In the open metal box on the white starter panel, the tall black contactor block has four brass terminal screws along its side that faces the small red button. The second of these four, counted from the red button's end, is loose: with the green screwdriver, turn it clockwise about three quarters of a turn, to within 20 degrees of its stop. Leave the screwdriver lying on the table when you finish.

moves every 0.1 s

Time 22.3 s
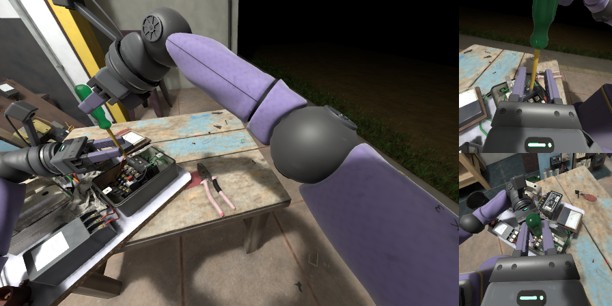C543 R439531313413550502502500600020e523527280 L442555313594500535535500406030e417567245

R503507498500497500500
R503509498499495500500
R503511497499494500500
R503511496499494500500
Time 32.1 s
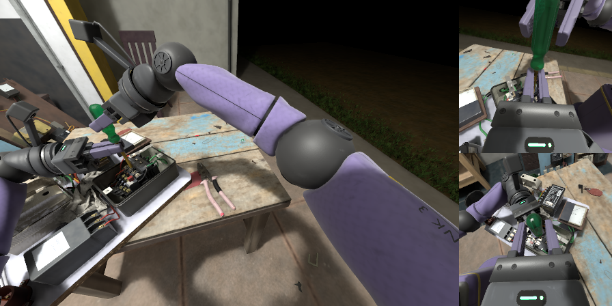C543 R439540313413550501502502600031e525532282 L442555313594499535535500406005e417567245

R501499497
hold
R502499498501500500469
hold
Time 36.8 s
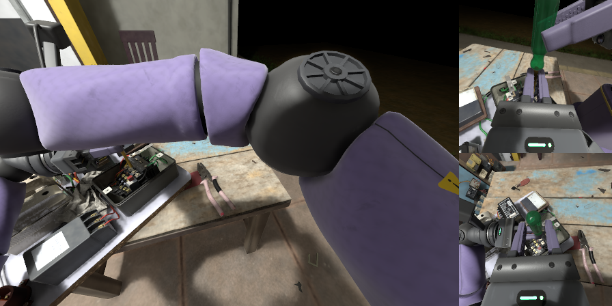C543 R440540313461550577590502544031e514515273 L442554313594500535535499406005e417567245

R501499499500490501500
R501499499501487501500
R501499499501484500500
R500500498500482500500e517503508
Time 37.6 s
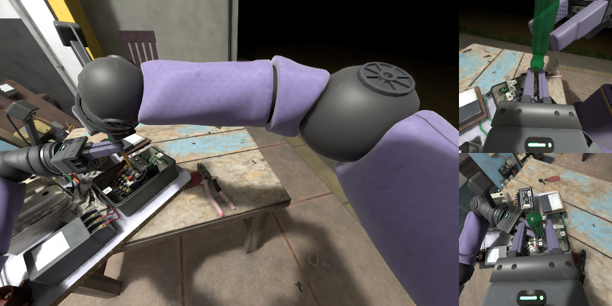C543 R439540313429550550558502581031e528518279 L442555313594500535535499406005e417567245

R501499498500481500500
R501499498500481500500
R501499498500482500500
R501499498500482500500
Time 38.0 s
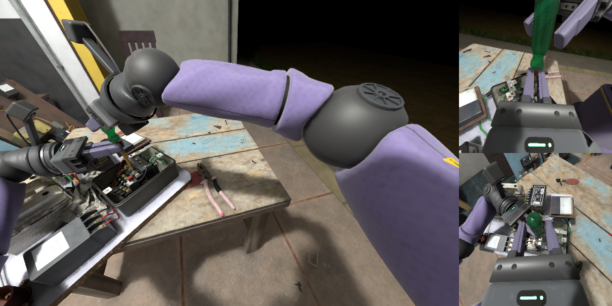C543 R439540313419550531537502593031e531523281 L442555313594500535535499406005e417567245

R501499498500481500500
R501499497501481500500
R500500497501482500500
R501500498501483500500
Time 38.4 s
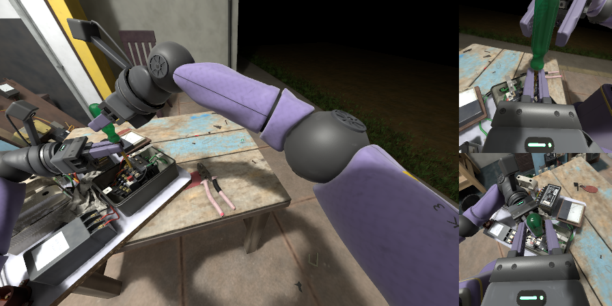C543 R439540313414550505507502600031e528530282 L442555313594500535535499406005e417567245

R501499497500485500500
R502499497500489500500
R502500497501493501500
hold
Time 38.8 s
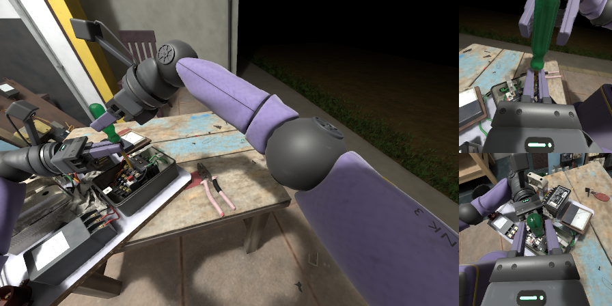C543 R439540313413550492492502600031e522531280 L442555313594500535535499406005e417567245

hold
hold
R502499497500500500469
hold
hold
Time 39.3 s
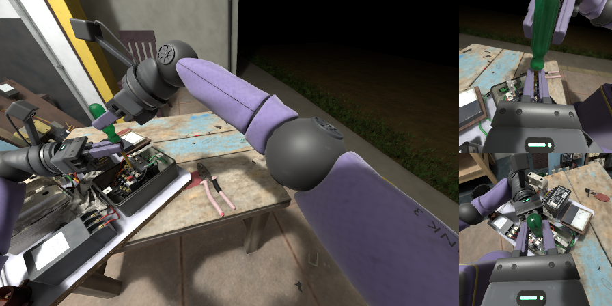C543 R439540313413549492492502600020e522531280 L442555313594500535535500406005e417567245

L501499499
R501500498500502500500 L501499499501499500525
R501500498500505500500
R502501498500509500500 L501499499500500500500
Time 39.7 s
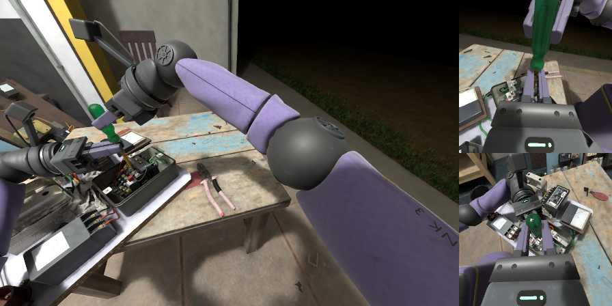C543 R439540313413550495495501600019e523531281 L442555313594500535535500406011e417567245

R502501499500513500500
R502501499500516499500e513493503
R501501499500517499500
R502501498499518499500 L502499499
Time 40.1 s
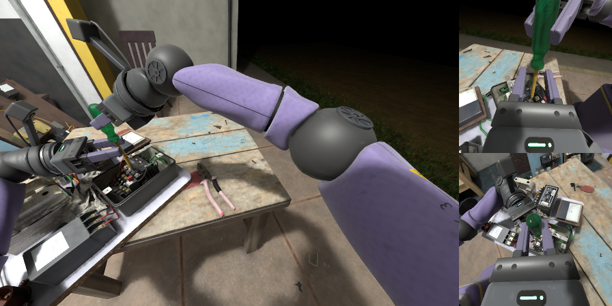C543 R439539313414549515517501598019e530528282 L442554313594500535535500406030e417567245

R502501498499519499500
R502501498499519500500
R502501499499519500500
R502501499499519499500
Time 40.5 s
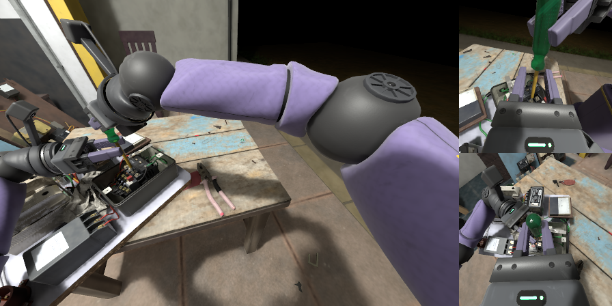C543 R439539313421549538544502590019e531519281 L442555313594500535535500406030e417567245

R502501498499519499500
R502501498499519499500
R502501499499519500500e483493493
R502501499499519500500
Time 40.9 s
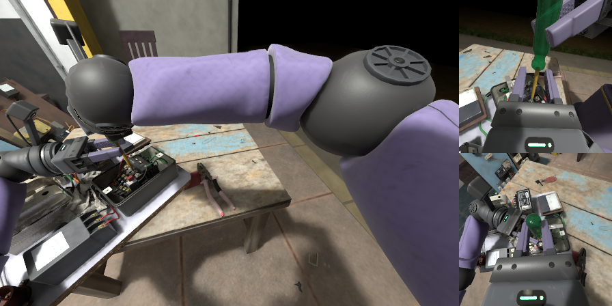C543 R440539313435549558568502574019e526515278 L442554313594500535535500406030e417567245

R502501499499519500500
R502501499499519500500
R501501499499518500500
R501501499499515500500
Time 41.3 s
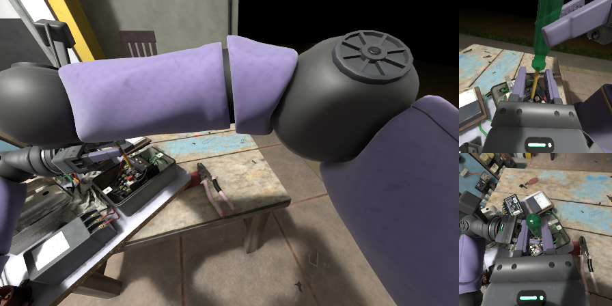C543 R440540313454549574585501552019e518513274 L442555314594500535535500406030e417567245

R501501499499512500500
R502501499499508501500
hold
R501501499
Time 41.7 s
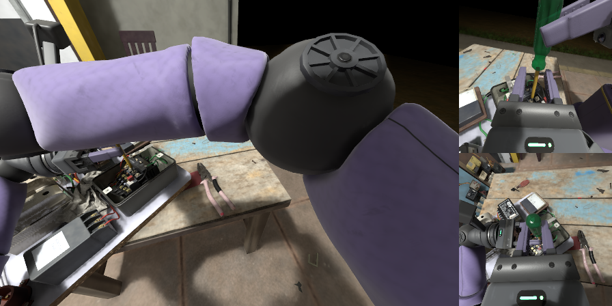C543 R440540313463549579591502542019e514513272 L442555314594500535535500406030e417567245

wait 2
L501499498500500500470
hold
L501499499
hold
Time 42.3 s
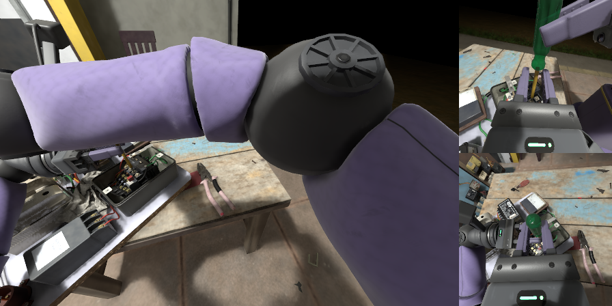C543 R440540313463549579591502542019e514513272 L442555313594500535535500406021e417567245

hold
hold
R501501498500500500512
hold
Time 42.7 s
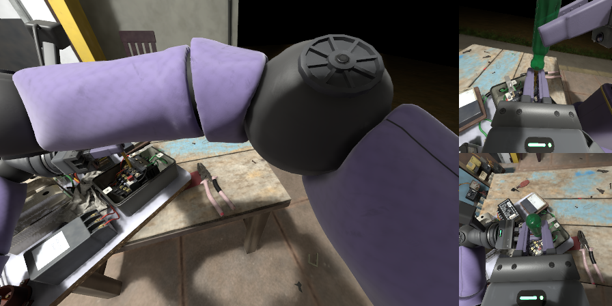C543 R440540314463549579591502542019e514513272 L442555313594500535535500406005e417567245

hold
hold
hold
L501499498
R501499499500498500500
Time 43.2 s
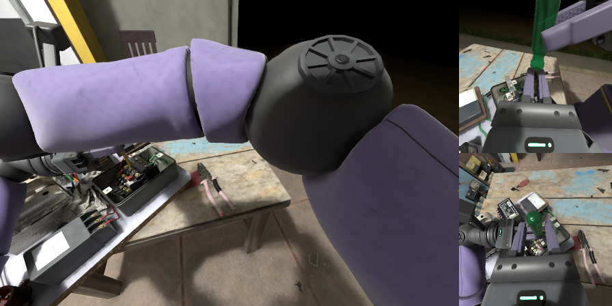C543 R440540313463549579591502542031e514513272 L442555313594500535535500406005e417567245

R501499499500495500500
R501499499500491500500 L501498499
R501499499500488500500e513501507
R501499499500485500500
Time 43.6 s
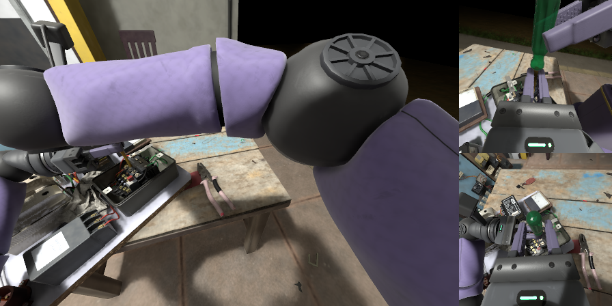C543 R440540313455550574586502551031e518513274 L442554314594500535535500406005e417567245

R501499498500484500500
R501499498500483500500 L501500498
R501499499500483500500
R501500498500483500500
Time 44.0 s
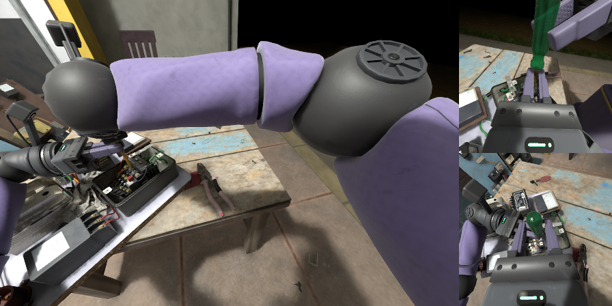C543 R440540313439550561571501570031e526515277 L442555313594499535535500406005e417567245

R500499498500483500500
R501499498500483500500e508507505
R501499499500483500500
R501499498500483501500
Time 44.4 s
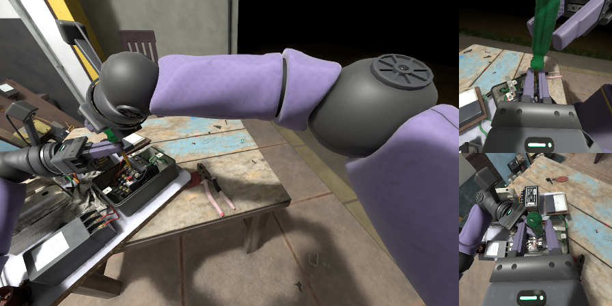C543 R439540313425550543551501586031e530517280 L442555313594499535535500406005e417567245

R501499498500483501500
R501499498500483500500
R501499498501484500500
R501499497501487500500
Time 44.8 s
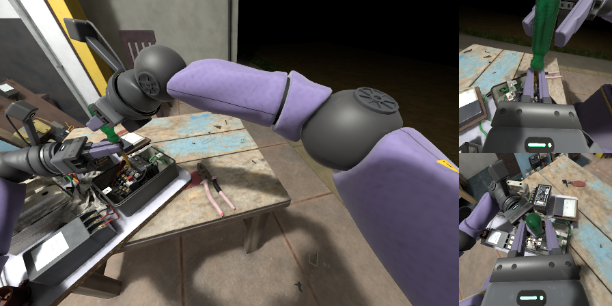C543 R439539313416550521525502597031e531525282 L442555313594499535535500406005e417567245

R501499497501490500500
R501500497500493500500
R501500498500497500500
hold
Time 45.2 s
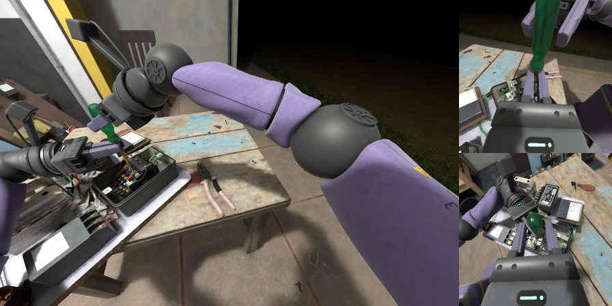C543 R439540312414550512514502599031e529528282 L442555313594499535535500406005e417567245

hold
R502499498500500500469
hold
hold
hold
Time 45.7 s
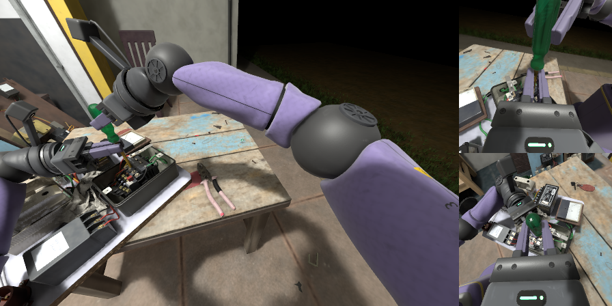C543 R439539313414550512514502599019e529528282 L442555313594499535535500406005e417567245

hold
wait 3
L501499499500499501527
hold
L501499499500500500500
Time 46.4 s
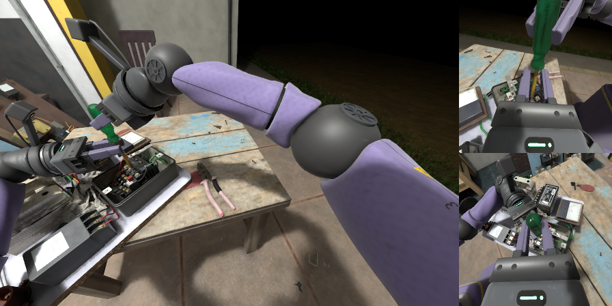C543 R439539313414550512514501599019e529528282 L442555313593500536536500407024e417567245

L502499498
hold
hold
R501500498 L501498499500498501500
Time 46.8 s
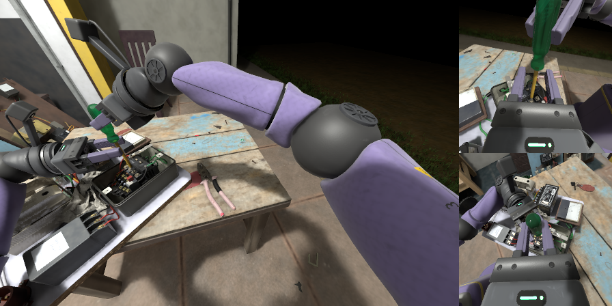C543 R439539313414550512514501599019e530528282 L442555313593500536536500407032e417567245

R501501498 L501498499500495501500
R501502498 L501497499500491500500
L501496499500488499500
L500496499500485500500
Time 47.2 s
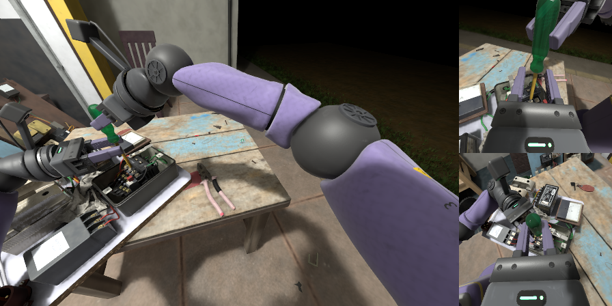C543 R439540313414550512514501599019e529528282 L442554314588500547547500412032e416570240

L500496500500484500500
L500495500500484500500
L500495500500483500500
L500496500500483500500e494499480
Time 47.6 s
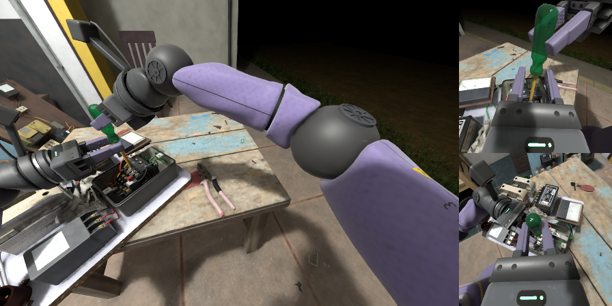C543 R439540313414550512514501599019e529528282 L441552314574500567567500426032e414572230

L500496500500483500500
L500495499500484500500
L499495499501485500500
L499496499501487500500
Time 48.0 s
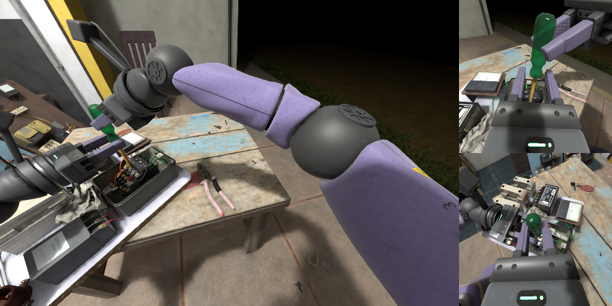C543 R439540313414550512514501599019e529528282 L441550315553500585585500447032e410568222

L500497499500491500500
L501497499500495500500
hold
hold
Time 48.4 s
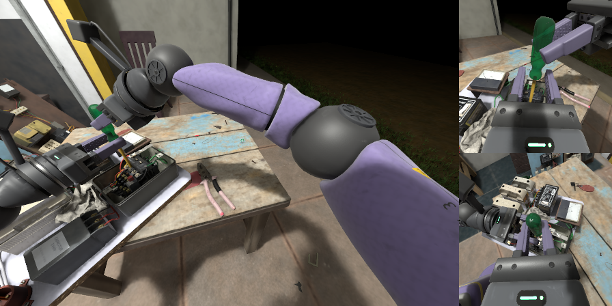C543 R439540313414550512514501599019e529528282 L441550315548500588588500452032e407564219

hold
hold
L501499499500500500468
hold
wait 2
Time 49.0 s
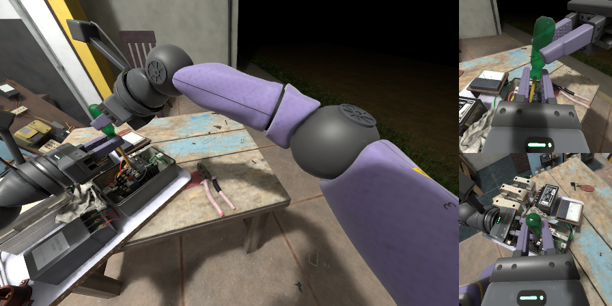C543 R439540313414550512514501599019e529528282 L441550315548500588588500452017e407564220

hold
hold
R501502498500501500500
R501502498500503500500 L500500499500502500500
R501502499499506500500 L500501499500505500500
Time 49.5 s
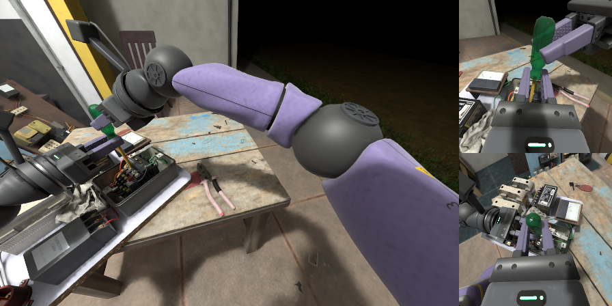C543 R439540313414549515517501598019e530528282 L441550315550500587587500450017e408565220

R501502499499509500500 L500502499500508500500
R501502499499513500500e502485498 L500502499500512500500
R501502499499516499500 L501502498500515500500
R501502499499517499500 L501502498500516500500
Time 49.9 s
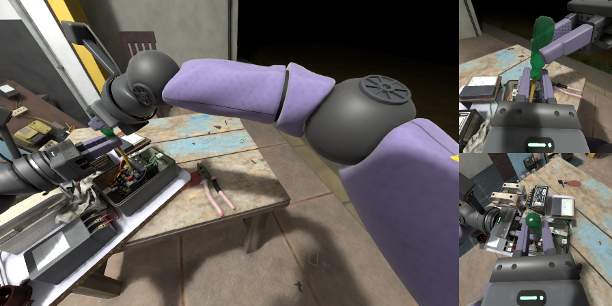C543 R439540313418549529534501594019e531521281 L441550315564499577577500436017e411570225

R502502499499517499500 L502502498499517500500
R502502499499518499500 L502502498499517501500
R502502499499518500500 L502502498499517501500
R502502499499518500500 L502502498499517501500
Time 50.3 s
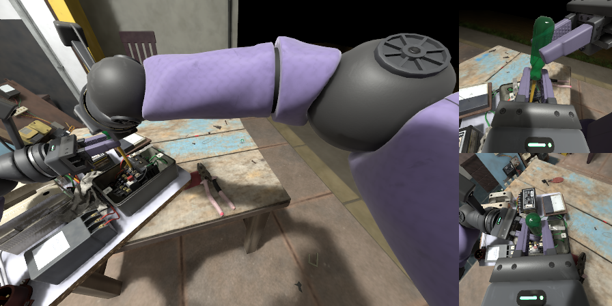C543 R439540313430549551560502580019e528514278 L441550314583498555555500417017e413570235

R502502499499518500500e485492492 L501502498499518501500
R502502499499518500500 L501502498499518501500
R502502498499518500500 L501502498499517501500
R502502498499517500500 L501502498499517502500
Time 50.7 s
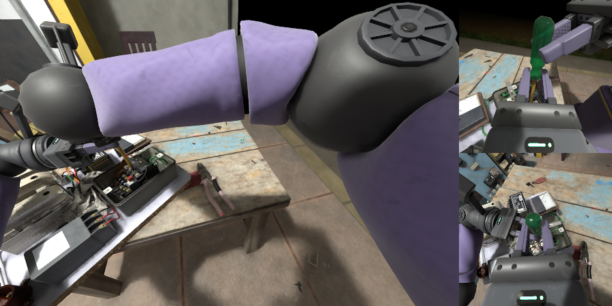C543 R439540313445549568579502562019e521510274 L442550313595498531531501405017e416565246

R502502499499517500500 L501502498499516502500
R502502499499516499500 L500502498499515501500
R502502498499513499500 L500503499499512501500
R502502498499509500500 L501502498499508502500
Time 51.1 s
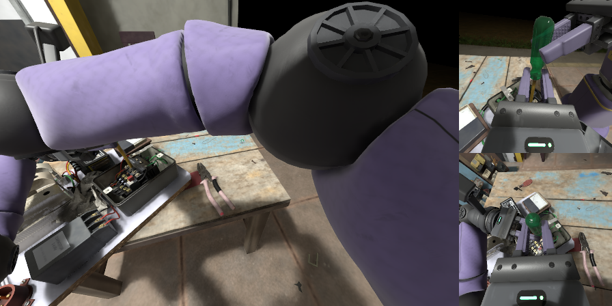C543 R439540314460549578590502545019e514511271 L442550313599498511511501401017e420557258

R502502498499505500500 L501502498499504502500
hold
hold
R501501498 L500501499
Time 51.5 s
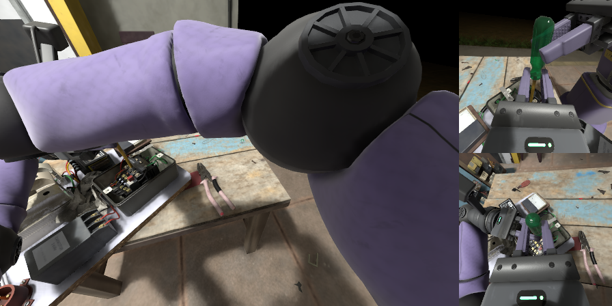C543 R439540313462549579591502542019e513511270 L442550313600498508508501400017e421555260

R501500498499501500512
R501499498
L501500498
hold
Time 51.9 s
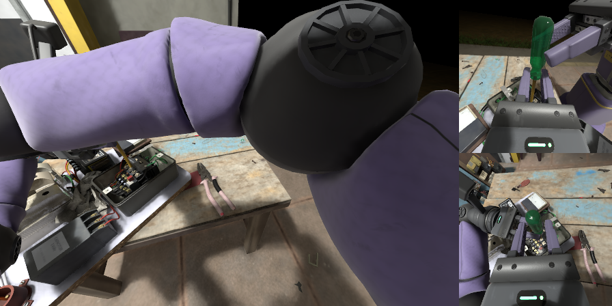C543 R439540313463549579591502542031e513510269 L442550313600499509509499400017e422554259

R502499498500500500500
R502499498500497500500
R502499499500493500500
R501500499500489500500
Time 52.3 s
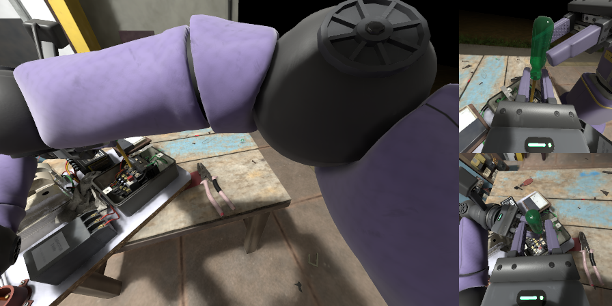C543 R440539313457550576588502548031e515510271 L442550313600499509509500400017e422554259

R501500499500486500500
R501499499500484500500e517502509
R501499499500483500500
R501499499500483500500
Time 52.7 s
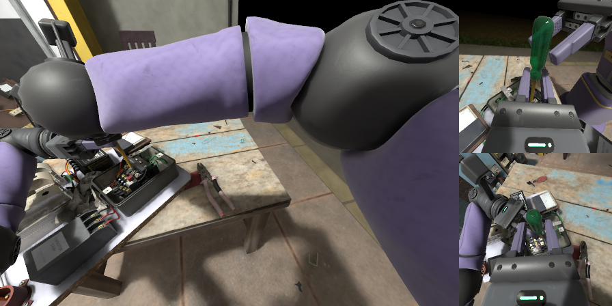C543 R439539313440550563573502568031e522510274 L442550313600499509509500400017e421554259

R501500499500483500500
R501500499500483500500
R501500499500483500500
R501500498500483500500
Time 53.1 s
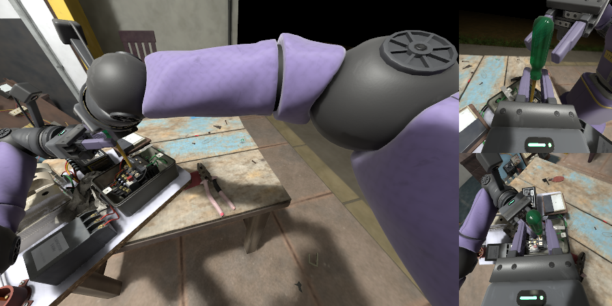C543 R439540313426550546553501585031e528513278 L442550313600499509509500400017e421554259

R501499498500483500500
R501499499500483500500
R501499499500483501500
R501500498500484501500
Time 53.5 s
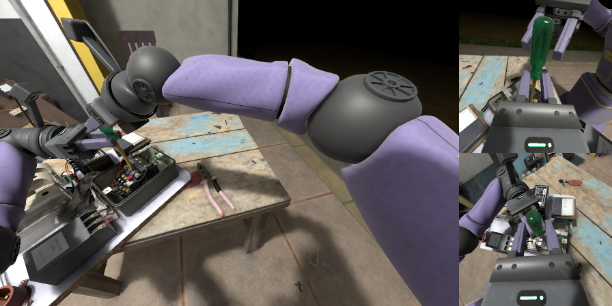C543 R439539313417550525530502595031e531520281 L442550313600499509509500400017e421554259

R501500498501485500500
R501500498501488500500
R501500498501492500500
R501500498501496500500
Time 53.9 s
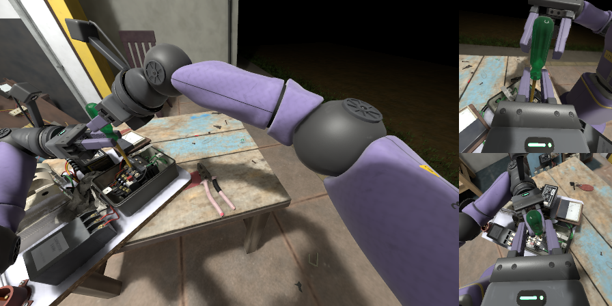C543 R439540313414550513516502599031e530526282 L442550313600499509509500400017e421554259

R501499498
hold
R502499498500500500469
hold
hold
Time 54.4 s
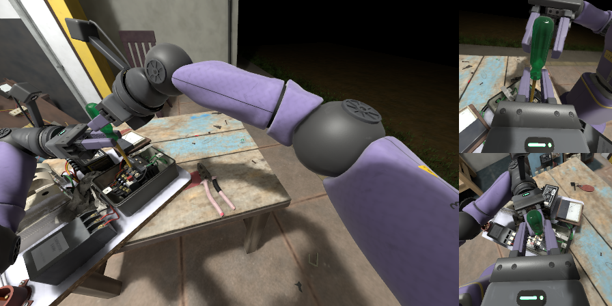C543 R439539313414549512515501599022e530527282 L442550313600499509509500400017e421554259

hold
L502501497
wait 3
R501500498 L502501497500500501516
hold
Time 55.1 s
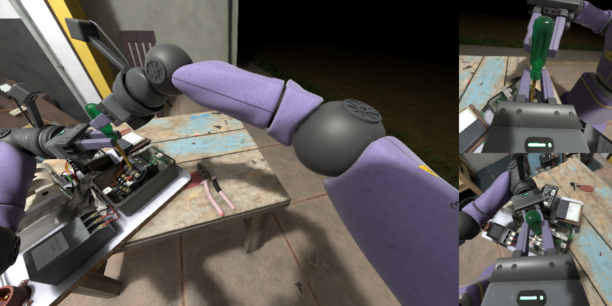C543 R439539313414550512515501599020e530527282 L441550313600499509509500400022e421555259

hold
hold
R501501498 L502499498500498501500
R501502498 L502499498500495501500
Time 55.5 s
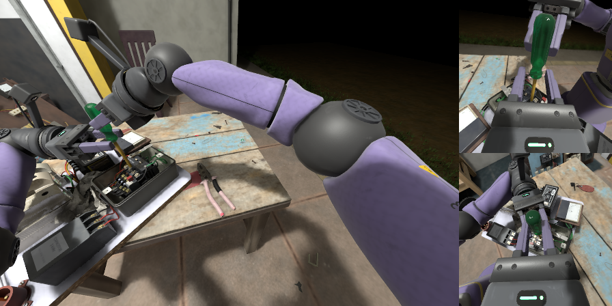C543 R439539312414550512514501599020e530527282 L442550313600500509509501400033e421555258

R501503498 L502499498500491500500
L501499498500488499500
L501499499500485500500
L501499500500483500500
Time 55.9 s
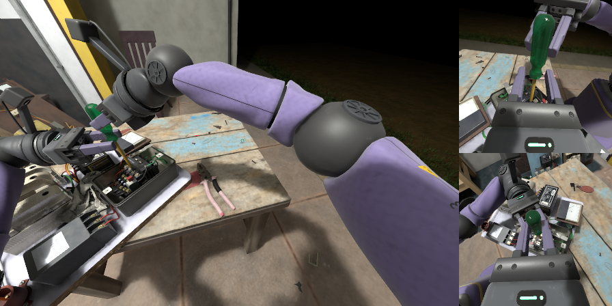C543 R439539313414549512514501599020e530527282 L442550313596500527527500404033e417563249

L500499500500483500500
L500499499500483500500
L500499499500483500500
L500499500500483499500e494506476
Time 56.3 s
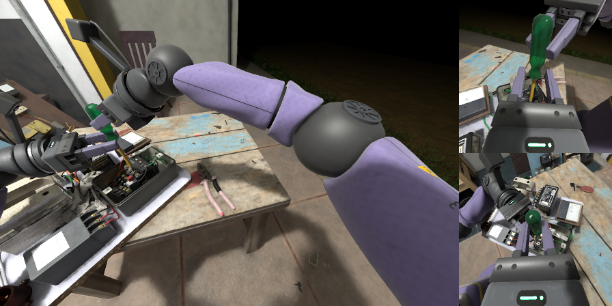C543 R439539313414549512514501599020e530527282 L441550314588500548548500412033e413568238

L500499501500483500500
L500499500500483500500
L500499500500483500500
L500499500500482500500
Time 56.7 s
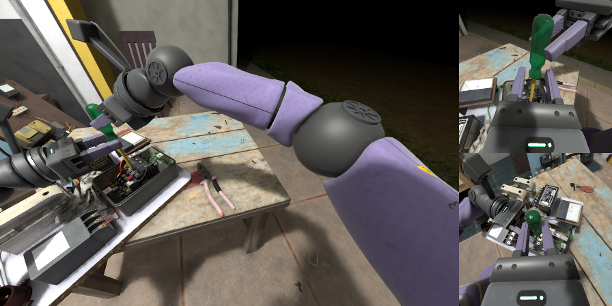C543 R439540313414549512514501599020e530527282 L441550314570500571571500430033e411569227

L499499500501483500500
L499499499501485500500
L500499499500487500500
L500499499500490500500
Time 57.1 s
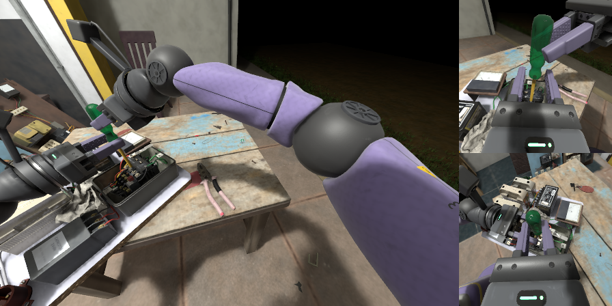C543 R439540313414549512514501599020e530527282 L441550315552500586586500448033e407563220

L500498499
L501498499500498500500
hold
hold
